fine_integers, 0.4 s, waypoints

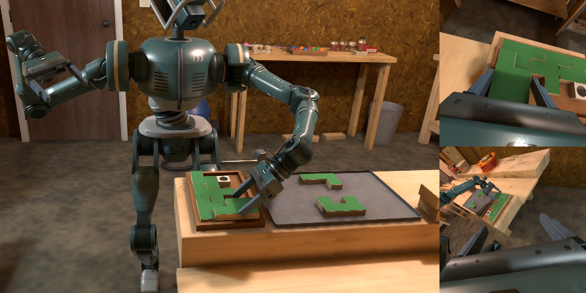R 343 -338 299, 56 65 -51, 65 -73 -21, 110. L 583 134 49, 0 -71 -71, -100 0 0, 78. Base. Camera 1476 -99 602, -90 17 -39, 16 99 5
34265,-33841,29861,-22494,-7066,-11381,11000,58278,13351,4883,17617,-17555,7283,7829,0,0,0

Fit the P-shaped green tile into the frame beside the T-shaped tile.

34257,-33837,29866,-22494,-7062,-11380,11000,58395,13523,3899,17625,-17549,7284,6917,4,-3,0
